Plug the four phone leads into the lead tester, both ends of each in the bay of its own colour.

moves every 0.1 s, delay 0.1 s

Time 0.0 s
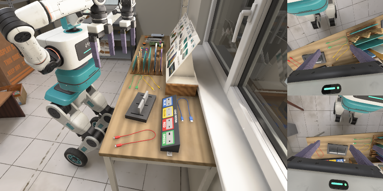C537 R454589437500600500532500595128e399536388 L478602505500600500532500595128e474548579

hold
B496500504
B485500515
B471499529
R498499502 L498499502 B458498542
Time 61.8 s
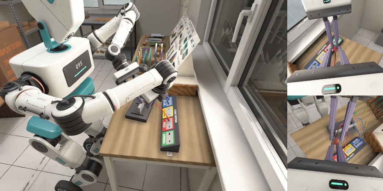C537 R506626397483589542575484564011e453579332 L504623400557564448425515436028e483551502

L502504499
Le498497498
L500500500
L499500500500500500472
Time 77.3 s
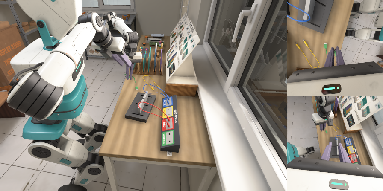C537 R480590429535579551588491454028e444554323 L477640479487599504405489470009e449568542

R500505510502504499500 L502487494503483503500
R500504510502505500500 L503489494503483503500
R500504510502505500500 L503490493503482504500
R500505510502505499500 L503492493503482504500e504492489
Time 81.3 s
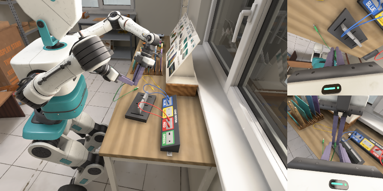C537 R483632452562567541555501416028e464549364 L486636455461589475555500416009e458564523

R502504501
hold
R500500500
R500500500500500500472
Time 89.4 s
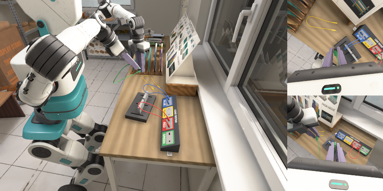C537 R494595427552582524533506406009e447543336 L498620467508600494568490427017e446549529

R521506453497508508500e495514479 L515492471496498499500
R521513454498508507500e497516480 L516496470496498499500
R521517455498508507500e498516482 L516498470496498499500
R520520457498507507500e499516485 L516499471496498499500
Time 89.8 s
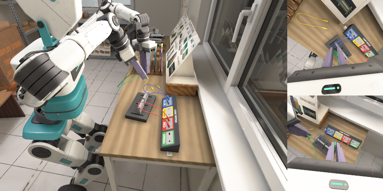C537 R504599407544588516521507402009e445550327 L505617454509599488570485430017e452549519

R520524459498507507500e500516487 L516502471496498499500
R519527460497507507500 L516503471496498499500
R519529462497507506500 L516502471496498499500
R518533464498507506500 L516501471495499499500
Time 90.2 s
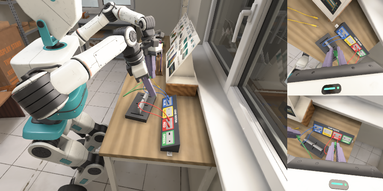C537 R512610388535593509510505401009e446558322 L513618442510598483572481433017e457552508

R517536467498507507500 L515501470495499499500
R516538470498508507500 L516500470496498499500
R515541474498508507500 L516498471496498499500
R514543478498507506500e511511505 L515495472496498499500
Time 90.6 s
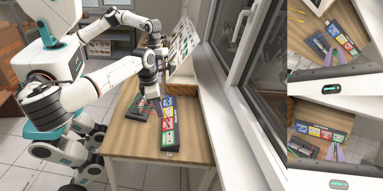C537 R520626374524597503498503400009e450565321 L520618428511597477573476436017e461556497

R512543484498506506500 L515492473496498499500
R508536490499505504500 L512491477497499499500
R505526495 L508493485
R502514499500501500500 L505495492
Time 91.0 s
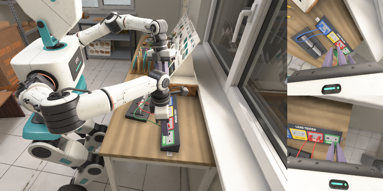C537 R525644368516599499489501401009e454570323 L525615417512595472574473439017e462560485

R500505500
hold
hold
hold
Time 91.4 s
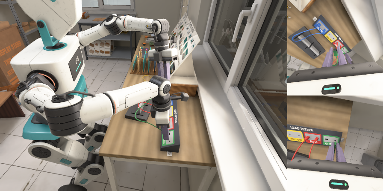C537 R525646368516599499489501401009e455570323 L526614416513595472574472439017e462560484

R501501501
R502503501500499501500
R503505501 L500500500
R503506500
R503506500
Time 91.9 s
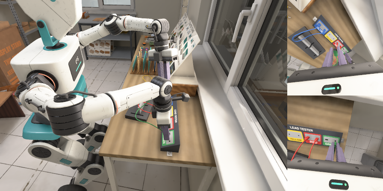C537 R526648368515599499490501401009e456571324 L526614416513595472574472439017e462560484

R503506500
R503507500
R504509500
R505511499
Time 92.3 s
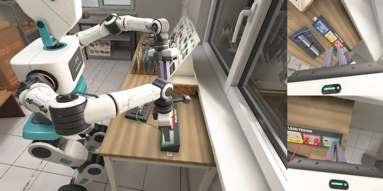C537 R527650368515599499489500401009e457572325 L526614416513595472574472439017e462560484

R505512499
R504511499
hold
hold
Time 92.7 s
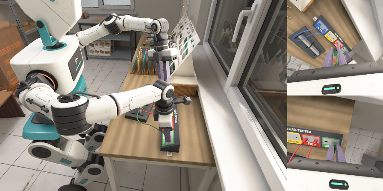C537 R527651368515599499489500401009e457572325 L526614416513595472574472439017e462560484

R502505500
R500501500500500500514
hold
hold
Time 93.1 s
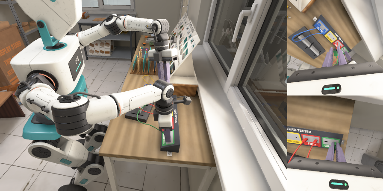C537 R527651368515599498489500401021e457572325 L526614416513595472574472439017e462560484

R500500500
R500498499 L500500499
R498494499 L500500495498499499500
R496488499501500500500 L499500490494497499500
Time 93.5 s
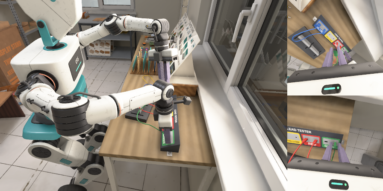C537 R527650368515599499489500401023e457572325 L526614415513595471575471440017e462560484

R495477497506503501500 L499500481490496499500
R495468493511505501500 L499501473486495499500
R498464487514506502500e482496484 L498501469484494499500
R502462484515506502510 L498500467482494499500
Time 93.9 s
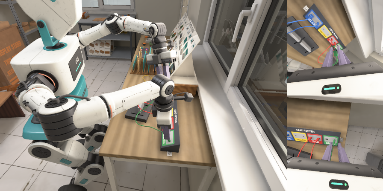C537 R525637364514598512483515403023e451570319 L526614404518588455578460453017e463561490

R506462481515506502500 L499500467482494498500
R508463478514506502500 L499500468483493498500
R508465478514506502500 L499500467483493499500
R509468480515506502500 L499500468482494499500
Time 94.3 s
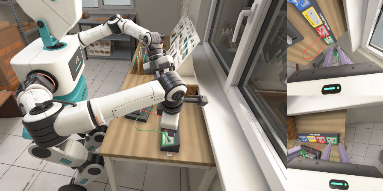C537 R528620355514593533473535410033e447570316 L525614390526572436581448473017e464564494

R508472483515506502500 L499501468483494498500
R506476486514507502500 L499501468483493498500
R502481491514507502500 L498500467483493498500
R498486496514506502500 L499500467483494498500
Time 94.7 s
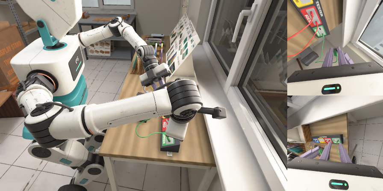C537 R531609349515584552464554424033e448571316 L525615375535553422581441496017e465566492

R493492504514506502500 L499500468483494499500
R488497510512505501500 L498500471484494499500
R488500511507503501500 L498499478488496499500e490488471
R491502510503501501500 L500498487493497499500e494496481
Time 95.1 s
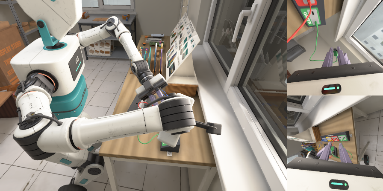C537 R526607352518574564457565437033e442575311 L524615362541534415580442516017e462562479

R496502507501500500500 L502499495497498499500e497499491
hold
hold
hold
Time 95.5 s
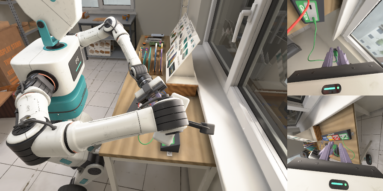C537 R525607354518574565457565438033e441576310 L524615361543531415579442519017e461562477

hold
hold
R497501503499501500500
R494502506498501500500
R492504510497502500500
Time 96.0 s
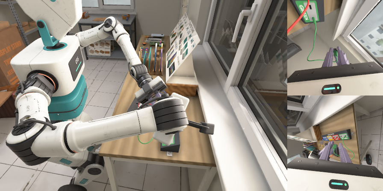C537 R524608355518575564457565437033e439576309 L524615361543531415579442519017e461562477

R491506513496502499500e489497494
R493506512497502499500e491499495
R497505508498502500500e496500498
hold
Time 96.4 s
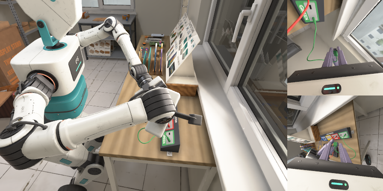C537 R521610360521577560455562435033e436576307 L524615361543531415579442519017e461562477

R500501501
hold
R500500500500499500467
hold
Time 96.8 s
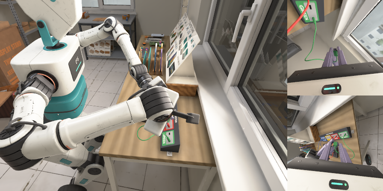C537 R521611360521578559455561435033e436576307 L524615361543531415579442519017e461562477

hold
hold
hold
hold
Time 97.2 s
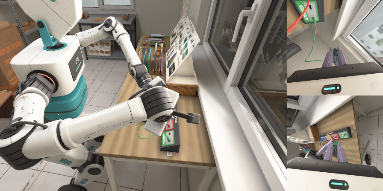C537 R521611360520578559455561435016e436576307 L524615361543531415579442519017e461562477

L500500500500500500515
hold
hold
hold
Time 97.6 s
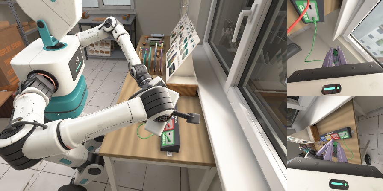C537 R521611360520578559455561435016e436576307 L524615361543531415579442519018e461562477

hold
hold
L500500501
R498497500499500500500 L498500507
R497494500497499500500 L497499515e501495515
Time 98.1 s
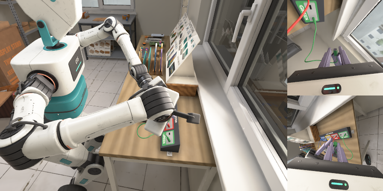C537 R521611360520578559455561435016e436576307 L524615362543531415579442519032e461561478

R496494501493497499500 L496497524
R496498504488494499500 L496497531
R496505509485493499500 L498498534
R499513513485493498500 L500498533
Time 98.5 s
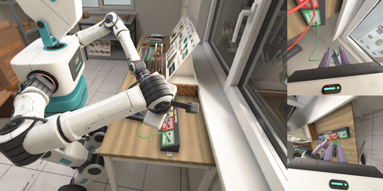C537 R519609361518585550461552425016e438572310 L523614373544531415579441519032e461558491

R502521516485492498500 L501499530
R503527518485492499500 L502500527e501503528
R505533519485493498500 L504501526
R506536519485493498500 L505501525
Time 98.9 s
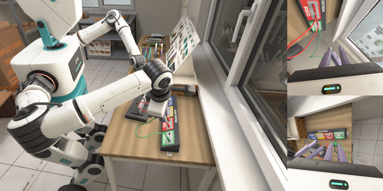C537 R520619369515594530471533410016e445569315 L523613387543531415579441519032e461559504

R507538518485492498500 L505501525
R508538516485492498500 L505500525
R508536513485493498500 L505500524
R508532510487494498500e519497523 L504500523
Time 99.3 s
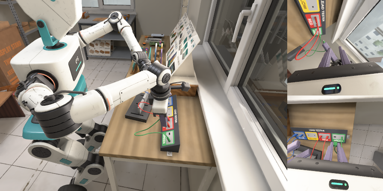C537 R524638377516599506485509402016e456568325 L526613399543531415579441519032e461566517

R506524505491495499500 L502500519
R505515502496497499500 L501499513
R502508500 L501499506
hold
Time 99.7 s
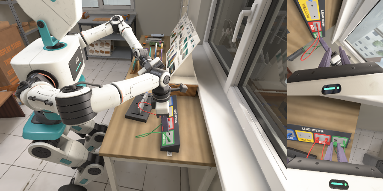C537 R526646379517599498490500401016e460569330 L527613405543531415579442519032e460571524

R500500500 L500500500
hold
R500500500499500500500
hold
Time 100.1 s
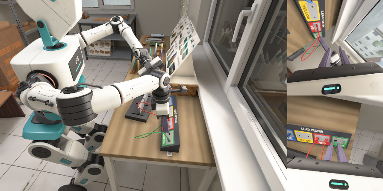C537 R526646379517599498489500401016e460569330 L526613406543531415579442519032e460571524

R501501500500500501500
R502503500
R502504500500501501500
R502505500
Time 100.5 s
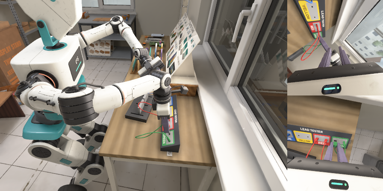C537 R527647379516599498489500401016e460569331 L527613406543531415579442519032e460571524

R503506500
R503507499
R504507499
R504509499
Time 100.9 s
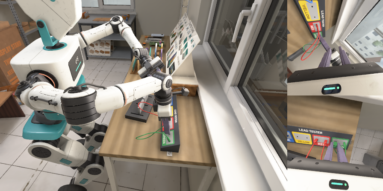C537 R527649379515599498489500401016e461570332 L526613406543531415579441519032e460571524

R505511499
R506513499
R505510499
hold
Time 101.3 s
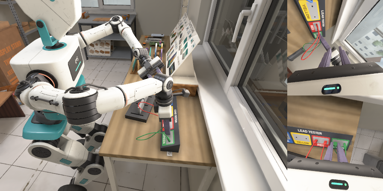C537 R528650379515599498489500401016e462571332 L526613406543531415579441519032e460571524

hold
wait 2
R502505499
R501502500500500500513
R500501500
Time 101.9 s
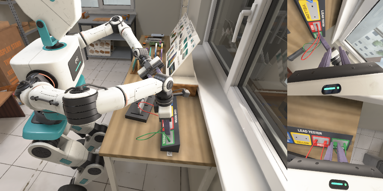C537 R528650379515599498489500401016e462571332 L526613406543531415579442519032e460571524

hold
hold
hold
hold
